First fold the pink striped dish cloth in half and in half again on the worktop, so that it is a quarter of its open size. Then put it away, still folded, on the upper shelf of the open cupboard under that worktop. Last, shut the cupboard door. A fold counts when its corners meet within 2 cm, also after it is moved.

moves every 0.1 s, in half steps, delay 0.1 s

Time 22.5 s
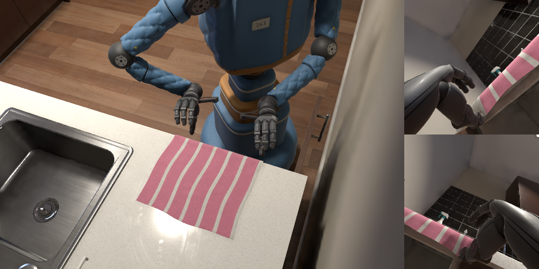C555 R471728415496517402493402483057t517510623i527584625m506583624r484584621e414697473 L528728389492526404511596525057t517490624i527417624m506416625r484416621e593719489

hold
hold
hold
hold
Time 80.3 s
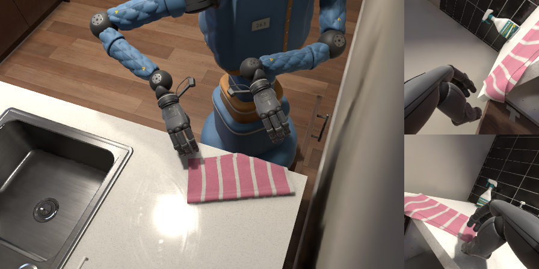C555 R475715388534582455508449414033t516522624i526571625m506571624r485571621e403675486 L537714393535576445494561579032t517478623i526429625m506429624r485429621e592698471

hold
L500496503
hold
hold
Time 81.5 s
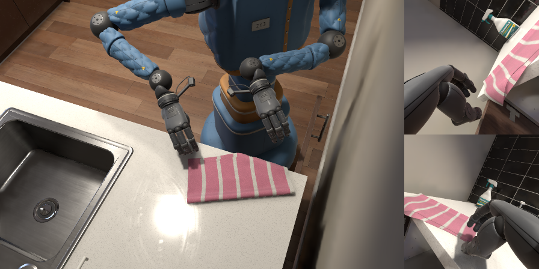C555 R475715388534582455508449414033t516522624i526571625m506571624r485571621e403675487 L537715393535576445494561579032t517478623i526429625m506429624r485429621e592698471

hold
hold
hold
hold
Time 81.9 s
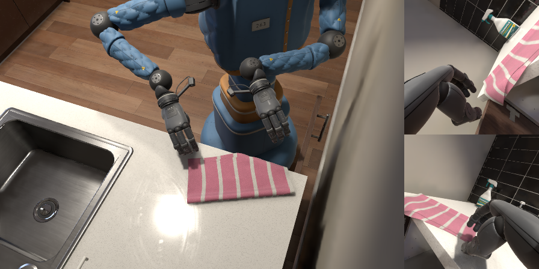C555 R475715388534582455508449414033t516522624i526571625m506571624r485571621e403675486 L537715393535576445494561579032t517478623i526429625m506429624r485429621e592698471

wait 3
Re501510504
Re508526507
Re511540514
Re514546515
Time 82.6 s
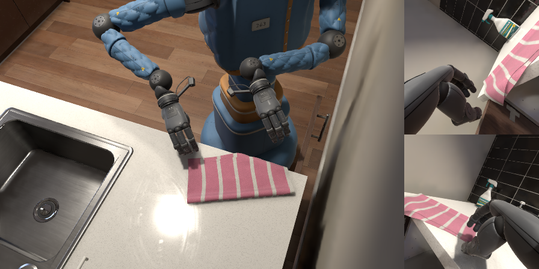C555 R475715388534582455508449414033t516522624i526571625m506571624r485571621e403678488 L537715393535576445494561579032t517478623i526429625m506429624r485429621e592698471

Re516548515
Re519550516
Re521548514
Re520542510
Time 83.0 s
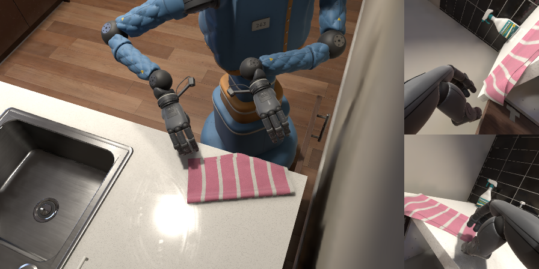C555 R475715388534582455508449414033t516522624i526571625m506571624r485571621e407689492 L537715393535576445494561579032t517478623i526429625m506429624r485429621e592698471

hold
hold
hold
R510496497503504500500t500496499i500504500m500504500r500504500 L500500503496502501500t500505501i500495500m500495501r500495500
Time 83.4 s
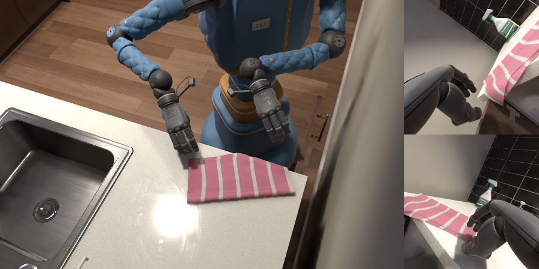C555 R475715388534582455508449414033t516522624i526571625m506571624r485571621e410694493 L537715393535576445494561579032t517478623i526429625m506429624r485429621e592698471

R522494489507508502500t500491499i501510500m500510500r499510500 L498502504491506502500t500511501i501489500m500489501r499489500
R535492476511514504500t500489500i501511500m500512500r499511500 L495508504484510502500t500511500i501489500m500489500r499489500
R545490466515520506500 L492512503478514504500
R546490465515522506500e518494391 L491512504478516504500
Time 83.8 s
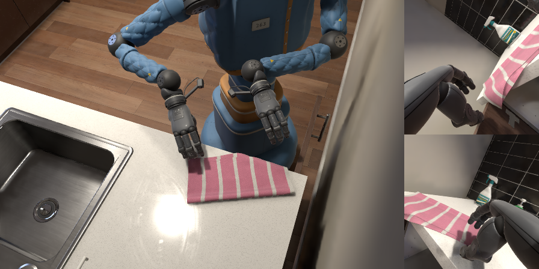C555 R480715384529586458502455411053t516513624i527581625m506582624r484581621e411697485 L536716393531571437498567574053t517488624i527418625m506418625r484418621e594700472

R540490467515520506500m500501500e520484397 L494510505481514504500
R536490471514518505500e532492409 L494510505481514504500t500501500e512520513
R534490472514518505500e541500414 L492510503481514504500e510526520
R534492472515518506500e553514420 L492512503481514504500e507528520
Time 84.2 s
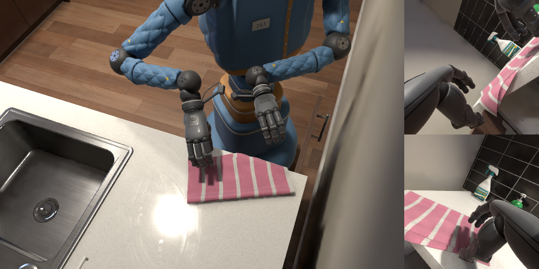C555 R488714377519591464490465407057t516510624i527583625m506584624r484583621e417695464 L534719393521561424503578563056t517490624i527417625m506417624r484417621e598703474

R536490471516518508500 L492512503480514503500e506526521
R536492468520518507500 L492516503475516504500e505528524
R534490465523520508500 L490516503472520506500e504526525
R530492467526520508500 L490518503472520506500e501524522
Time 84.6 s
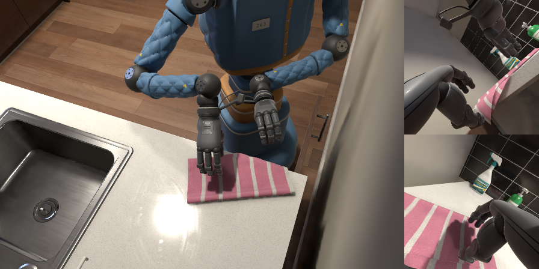C555 R495713370510597476478478405057t516510624i527583625m506584624r484583621e431700447 L531722393510548413507587548056t516490624i527417625m506417624r484417621e600710479

R529492468526520508500 L490516503474520505500e494520519
R527492470523518508500 L490516503474518505500e489518516
R525492474520516507500 L491512502475516504500e487512512
R517494482514512505500 L492508503484512502500e488508507
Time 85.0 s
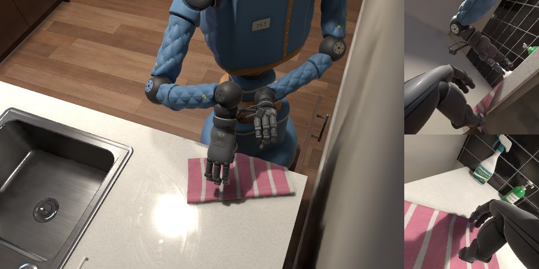C555 R501713362501600496464497407057t516510624i527583625m506584624r484583621e453699430 L528726392494527404509596527056t516490624i527417625m506417624r484417621e598715484

R510494490507508502500 L495502504491508502500e491504504
R503496498504504502500 L498500504496504501500
hold
hold
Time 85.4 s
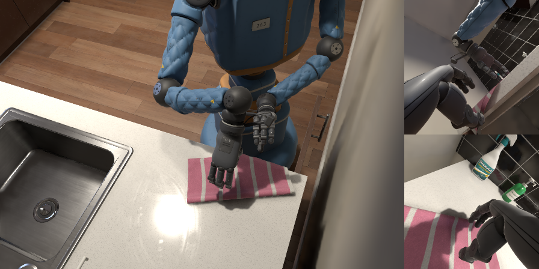C555 R502712361499600500460500408057t516510624i527583625m506584624r484583621e456698428 L527727393490523403510597522056t516490624i527417625m506417624r484417621e597716485

R502510506
R499524508
R500534510
R499534508
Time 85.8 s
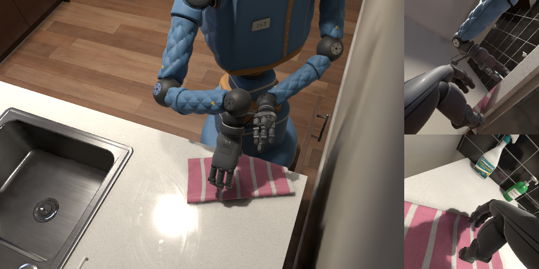C555 R502717362499600500460500408057t516510624i527583625m506584624r484583621e455700430 L527726393490523403510597523056t516490624i527417625m506417624r484417621e597716485

R500528507
R500516503
R498506494499494498500
R494504485500486500500t501500500
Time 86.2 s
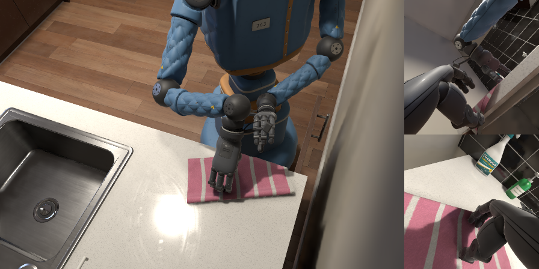C555 R502721362500600499462500407058t516509624i527583625m506583624r484583621e454702431 L527726393490523403510597522056t516490624i527417625m506417624r484417621e597716485

R487504472500476500500 L501498502
R482504466500470500500t501502500
R480504463498468501500i500501500
R481504462498466501500t500503500
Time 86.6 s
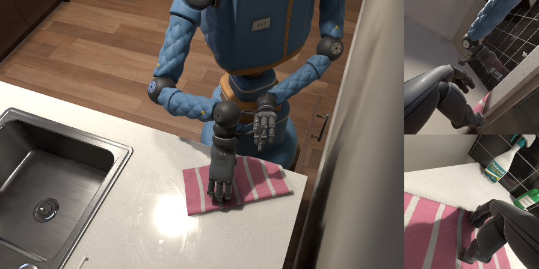C555 R499722356500600500478500402058t517508624i527583625m506583624r484583621e451700431 L527726393490523403510597523056t516490624i527417625m506417624r484417621e597716485

R484504465500464500500t500504499m500502501
R486504471500464500500i500502500
R488504481498464501500
R494504489498464501500t499502500
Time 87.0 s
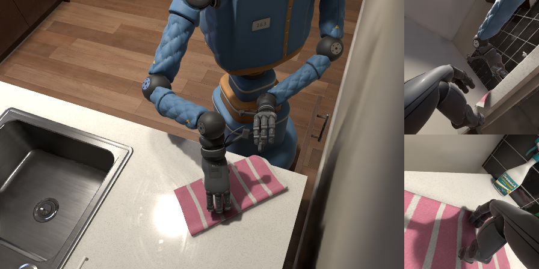C555 R496722348500600500504500400056t518511623i527583625m506583624r484583621e447697431 L527726393490523403510597523056t516490624i527417625m506417624r484417621e597716485

R496504491500462500500
R496504491502462499500
R498504497500462500500t499501501m500503501
R502504503500462500500t499500501
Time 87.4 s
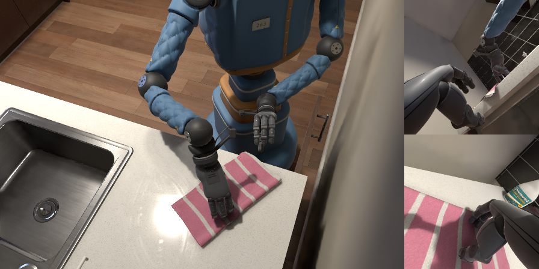C555 R495722346500600499531499405056t517512623i527584625m506583624r484583621e445694431 L527726393490523403510597523056t516490624i527417625m506417624r484417621e597716485

R504504509501462502500
R507504512500462500500t498499500i500499500
R507504512500468500500t498498500m500501500
R506504511500474500500
